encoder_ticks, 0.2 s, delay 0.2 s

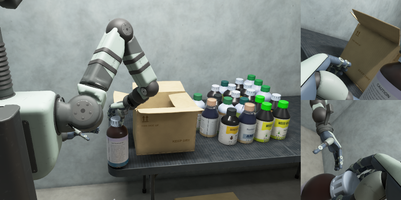R joints 146 18 -56 133 -70 -14 -85, 364 -302 227, 15 15 -98, 68 70 21, 46, tips 13 8 105, 18 64 105, 4 68 105, -11 64 102. L joints 66 16 69 91 -20 2 -30, 414 -195 142, -37 -91 -18, -93 38 0, 81, tips 13 10 103, 18 -89 104, 3 -89 105, -11 -90 102. Torso joints 713. Camera -624 -305 729, 91 -14 -38, -15 -99 1
3711,2256,1415,3556,1257,1894,1082,46,13,8,105,18,64,105,4,68,105,-11,64,102,2797,2228,2831,3086,1818,2076,1705,81,13,10,103,18,-89,104,3,-89,105,-11,-90,102,713

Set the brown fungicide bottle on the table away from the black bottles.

3691,2278,1425,3552,1256,1907,1061,31,14,38,98,17,49,101,4,60,103,-10,59,101,2798,2231,2830,3089,1818,2075,1704,81,13,10,103,18,-89,104,3,-89,105,-11,-90,102,713
